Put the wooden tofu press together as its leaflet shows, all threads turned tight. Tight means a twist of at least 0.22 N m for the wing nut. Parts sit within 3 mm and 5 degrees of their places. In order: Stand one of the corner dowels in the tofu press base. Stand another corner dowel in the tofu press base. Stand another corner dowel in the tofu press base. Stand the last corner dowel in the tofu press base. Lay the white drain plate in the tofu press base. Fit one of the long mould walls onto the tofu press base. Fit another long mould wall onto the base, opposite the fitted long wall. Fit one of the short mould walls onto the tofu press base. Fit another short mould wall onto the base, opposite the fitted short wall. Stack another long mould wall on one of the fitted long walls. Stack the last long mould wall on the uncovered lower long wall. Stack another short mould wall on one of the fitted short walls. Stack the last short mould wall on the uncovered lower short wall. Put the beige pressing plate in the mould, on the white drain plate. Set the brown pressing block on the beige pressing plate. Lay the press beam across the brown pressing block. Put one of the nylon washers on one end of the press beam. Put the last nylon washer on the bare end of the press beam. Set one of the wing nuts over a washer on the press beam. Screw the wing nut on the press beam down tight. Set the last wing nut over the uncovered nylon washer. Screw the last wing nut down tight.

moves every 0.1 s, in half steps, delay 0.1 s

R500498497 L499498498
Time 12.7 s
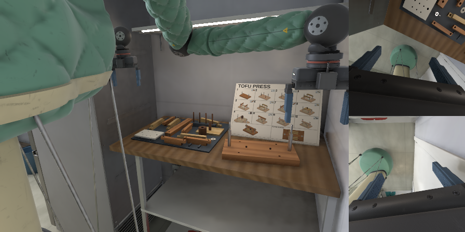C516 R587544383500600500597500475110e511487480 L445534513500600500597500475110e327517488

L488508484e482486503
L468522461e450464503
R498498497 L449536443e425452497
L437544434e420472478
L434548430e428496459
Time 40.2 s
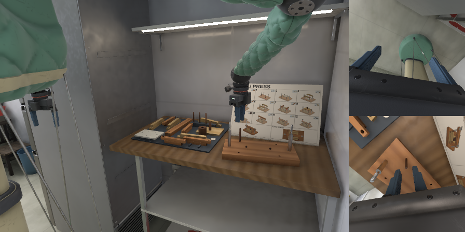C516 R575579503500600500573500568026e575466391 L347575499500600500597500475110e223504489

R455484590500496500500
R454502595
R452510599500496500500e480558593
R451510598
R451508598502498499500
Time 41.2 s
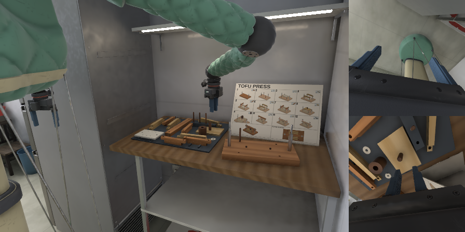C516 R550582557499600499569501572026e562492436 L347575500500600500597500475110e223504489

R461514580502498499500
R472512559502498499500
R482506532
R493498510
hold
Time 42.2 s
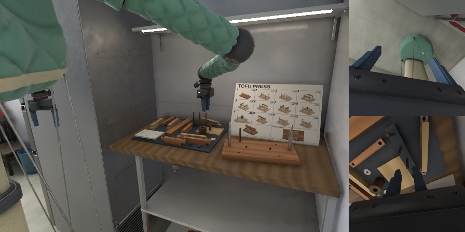C516 R544585571500600500568500573026e555495449 L347575500500600500597500475110e223504489

hold
hold
hold
R500516500
R500536500
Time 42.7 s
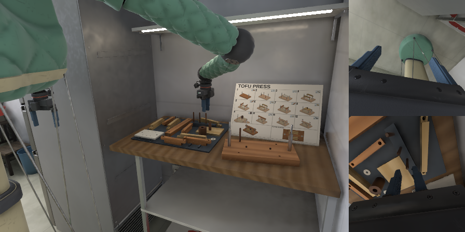C516 R544586571500600500568500573026e555496449 L347575500500600500597500475110e223504489

R499546498
R499542498
R500526497
hold
hold
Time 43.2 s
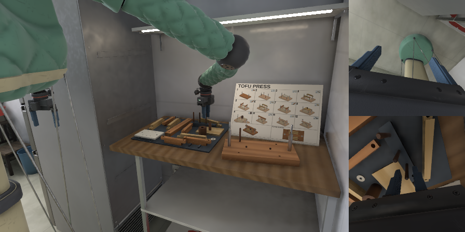C516 R544596571500600500568500573026e552500450 L347575500500600500597500475110e223504489

hold
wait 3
R499496498
hold
hold
R499496498500500500474
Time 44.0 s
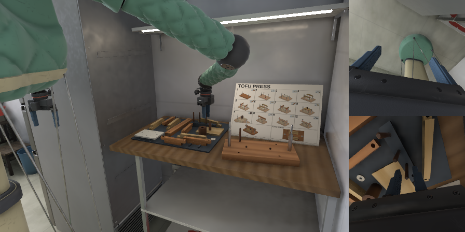C516 R544596571500600500568500573026e552500450 L347575500500600500597500475110e223504489

hold
hold
hold
R498480497
R498452497
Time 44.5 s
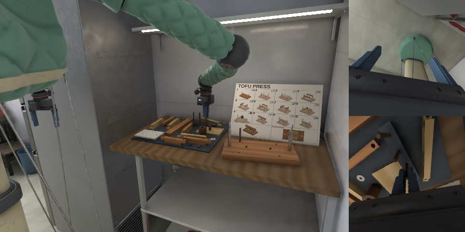C516 R544595571500600500568500573007e552500450 L347575500500600500597500475110e223504489

R501426489
R506416475e526464485
R511424451
R517440424500502500500
R522458400
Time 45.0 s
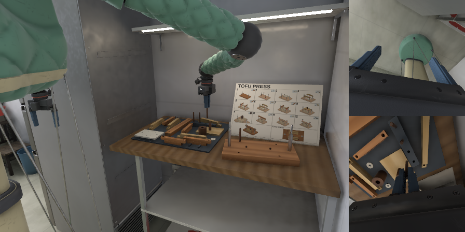C516 R546578564500600500568499573007e559492443 L347575500500600500597500475110e223504489

R524464393
R523468392498502501500
R523470392498504501500
R521472393
R524470393500502500500e525446418
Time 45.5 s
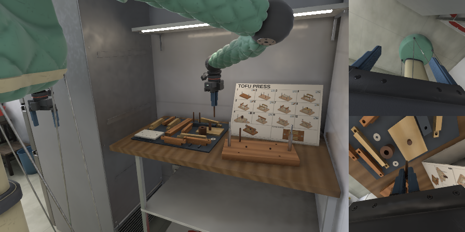C516 R552569536500600500570499571007e570481418 L348575500500600500597500475110e223504489

R523470395500502500500
R525468391
R523470392498502501500
R523468392498504501500
R521468393
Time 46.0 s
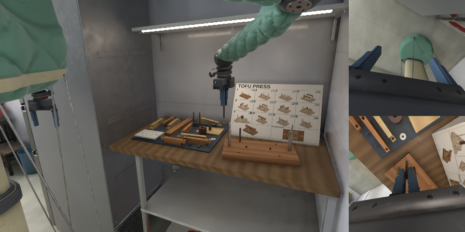C516 R559562508500600500571499570007e576464393 L348575500500600500597500475110e223504489

R523468395
R521472396501502502500
R521476399
R520492407498502501500
R514518429498502501500
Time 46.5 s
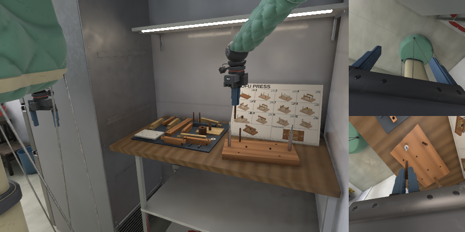C516 R565556481500600501572499569007e575442371 L348575500500600500597500475110e223504489

R508538451
R503544475
R500546490
R499542498
R498542497
